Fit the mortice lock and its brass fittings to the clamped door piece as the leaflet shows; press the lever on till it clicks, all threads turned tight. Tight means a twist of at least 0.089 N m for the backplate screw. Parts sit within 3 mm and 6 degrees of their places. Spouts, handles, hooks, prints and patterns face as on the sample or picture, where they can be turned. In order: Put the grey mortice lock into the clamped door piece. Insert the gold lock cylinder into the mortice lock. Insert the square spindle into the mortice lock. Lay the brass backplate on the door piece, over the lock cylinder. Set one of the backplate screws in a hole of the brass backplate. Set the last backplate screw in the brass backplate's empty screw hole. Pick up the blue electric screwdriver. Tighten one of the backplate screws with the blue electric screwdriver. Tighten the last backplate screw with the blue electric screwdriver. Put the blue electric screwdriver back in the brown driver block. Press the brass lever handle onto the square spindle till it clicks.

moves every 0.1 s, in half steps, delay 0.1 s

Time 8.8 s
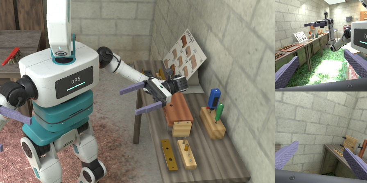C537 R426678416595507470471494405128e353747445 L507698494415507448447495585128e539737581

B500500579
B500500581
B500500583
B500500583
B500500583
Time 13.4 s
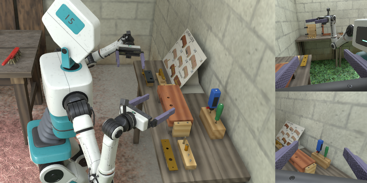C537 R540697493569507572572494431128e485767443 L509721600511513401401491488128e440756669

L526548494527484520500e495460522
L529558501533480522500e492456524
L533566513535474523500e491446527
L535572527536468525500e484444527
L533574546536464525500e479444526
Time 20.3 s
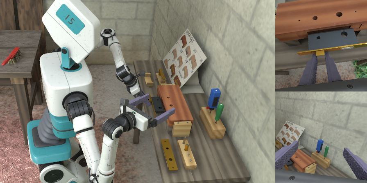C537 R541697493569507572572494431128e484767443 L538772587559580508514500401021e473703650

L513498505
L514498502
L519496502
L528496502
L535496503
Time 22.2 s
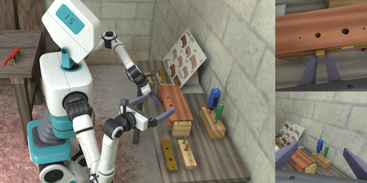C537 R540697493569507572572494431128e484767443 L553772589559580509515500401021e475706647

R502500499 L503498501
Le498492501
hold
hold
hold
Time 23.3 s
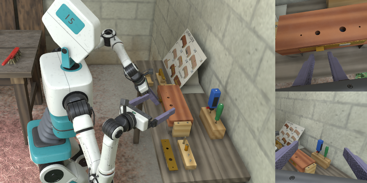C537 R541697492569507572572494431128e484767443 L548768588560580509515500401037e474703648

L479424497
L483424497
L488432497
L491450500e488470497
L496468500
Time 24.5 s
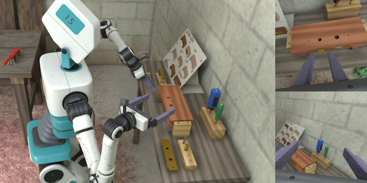C537 R540697492570507572572494431128e484767442 L542746587560580509515500401037e469691649

R498500496 L501500497 B500500455
B500500443
L501500497 B500500435
R499500498 B500500432
B500500432
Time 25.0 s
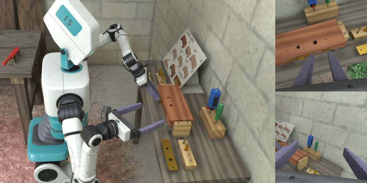C537 R528697471581507558558494419128e464767433 L547746564560580498497500400037e487691638

B500500436
B500500444
B500500456
R501500502 B500500470
L501500502 B500500485
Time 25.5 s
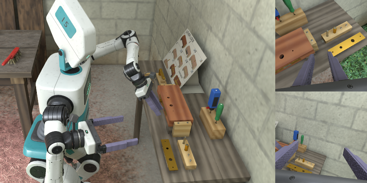C537 R508697449592507538539494408128e437767426 L548746535558580485474500403037e506691621

R504500503 L502500504
hold
hold
hold
L512500492499502498492
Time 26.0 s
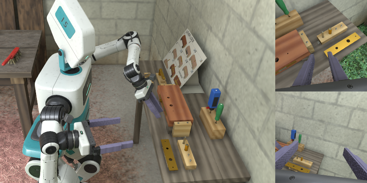C537 R506697447593507536536494407128e434767425 L548746532558580483472500404037e507691619

L526500481
L546500467498504496500
L562502455498508492500
L574512447497510490500
L579524442495510489500
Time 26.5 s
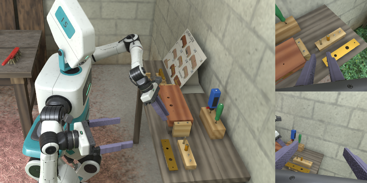C537 R506697447593507536536494407128e434767425 L557746525559578480468500405029e509693614

L575540444495512489500
L569554449495512489500
L561558455496510491500
L551556462497508490500
L537542471498506492500
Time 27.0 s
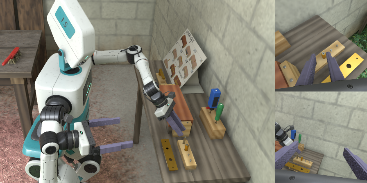C537 R506697447593507536536494407128e434767425 L577758511563572472459500409029e512705602

L523528482497504495500
L512514492
hold
hold
hold
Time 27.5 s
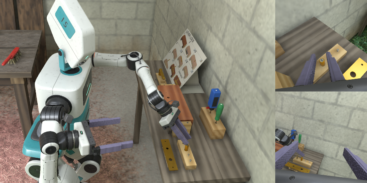C537 R506697447593507536536494407128e434767425 L583765507565569469457500410029e513710598

L504512498
L507526497
L507530497
L505526497e499506494
L504516500e500502496
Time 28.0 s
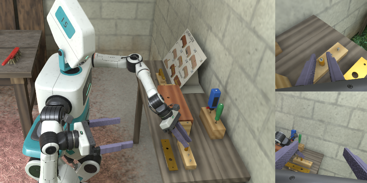C537 R506697447593507536536494407128e434767425 L584770506565569469457500410029e513713597

hold
L500500500
L500500500500500500470
hold
hold
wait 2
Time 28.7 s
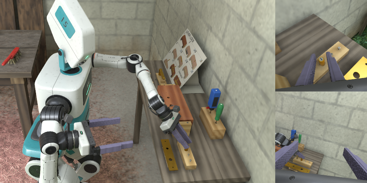C537 R506697447593507536536494407128e434767425 L584771506565569469457500410029e513713597

hold
hold
hold
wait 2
L500488500
L500472500
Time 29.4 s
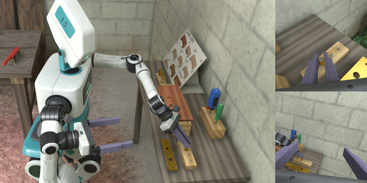C537 R506697447593507536536494407128e434767425 L584771506565569469457500410016e513713597

L500460500
L499456503
L498450514
L493446528
L488442550
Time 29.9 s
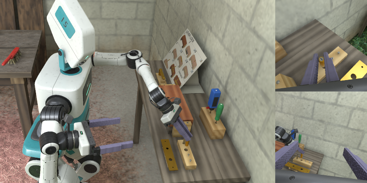C537 R506697447593507536536494407128e434767425 L584759508565569469457500410016e513708598

L484442568
L481450580
L480460587
L480472592e480480592
L480484596e473486593
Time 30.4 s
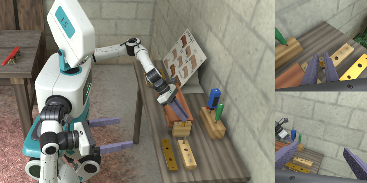C537 R506697447593507536536494407128e434767426 L579746529565569469457500410016e511700618

L479494599e468494595
L477500600501500502500
L476502598
L477506595
L481510589
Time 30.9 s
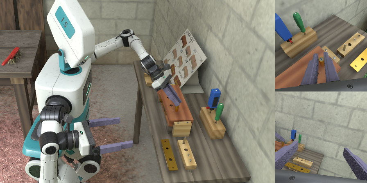C537 R506697447593507536536494407128e434767425 L573744556565569469456500410016e502700644

L483514579
L487514557
L492512535
L496508515
L500504504
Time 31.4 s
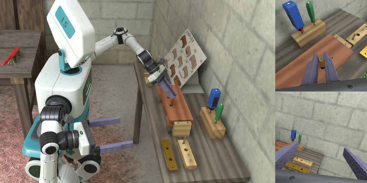C537 R506697447593507536536494407128e434767425 L569747572565569469456500410016e492704660

hold
hold
L500506500
L500512500
L501514502e497500504
L498514501
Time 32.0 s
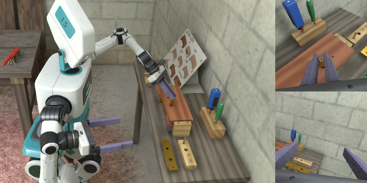C537 R506697447593507536536494407128e434767425 L569749572565570469457500410016e491705660

L498516501
L500522500
L500524500
L500526500
L500526500
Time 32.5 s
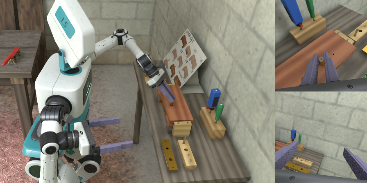C537 R506697447593507536536494407128e434767425 L569754572565569469457500410016e491707660

L500522500
L500516500
L500514500
hold
hold
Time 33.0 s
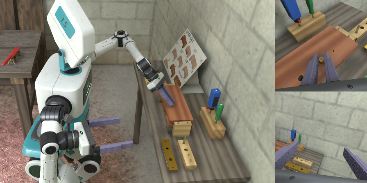C537 R506697447593507536536494407128e434767425 L569760572565569469457500410016e492709660

hold
L500500500500500500514
hold
hold
hold
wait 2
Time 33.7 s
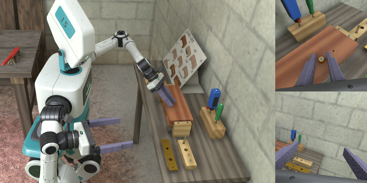C537 R506697447593507536536494407128e434767425 L569760572565569469457500410030e492710661

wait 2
L500486500
L500474496500500500494
L505468478500492500500e518476473
L511472455501484502500e540470445
L515482430501478502500e556472418
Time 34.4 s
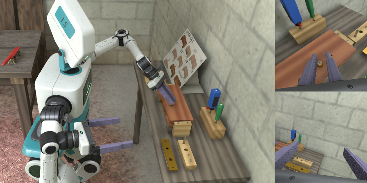C537 R506697447593507536536494407128e434767425 L570754569566569471460500408024e493707658

L517492414500476500500e562480397
L519498409500474500500e557484384
L519500409500474500500e547486376
L518500407500474500500
L518502407500474500500
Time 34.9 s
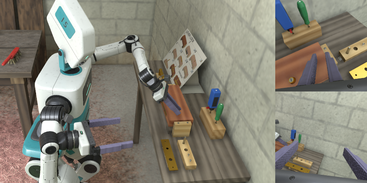C537 R506697447593507536536494407128e434767425 L575753545570570488483500401024e508701630

L517512410500472500500
L515522415500472500500
L512532428500476500500
L511538444499480498500
L509534463499486498500
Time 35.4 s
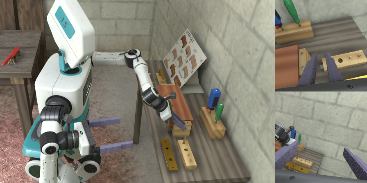C537 R506697447593507536536494407128e434767425 L579758523570571506509500400024e511704593

L505522478500492500500
L504510489
hold
hold
hold
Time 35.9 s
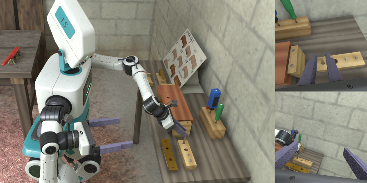C537 R506697447593507536536494407128e434767425 L580763518570571510514500401024e509709582

L504512500
L507524501
L508530503
L507530501
L507528501
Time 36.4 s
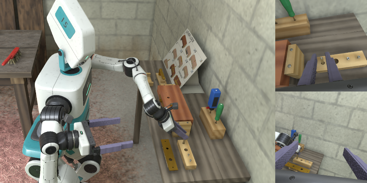C537 R506697447593507536536494407128e434767425 L581768519570571510514500401024e509711582

L504522500
L502512499
hold
hold
L500500500500500500476
hold
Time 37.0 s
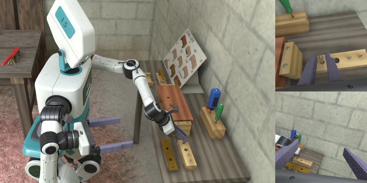C537 R506697447593507536536494407128e434767425 L582772519570571510514500401024e510714582

hold
hold
hold
hold
L500488500
L500474500
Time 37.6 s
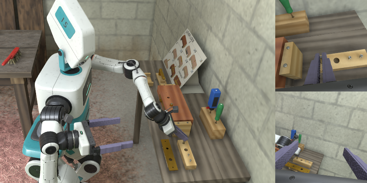C537 R506697447593507536536494407128e434767425 L582771519570571510514500401007e510713582

L500460500
L500452504
L497440512
L495428522
L493422537
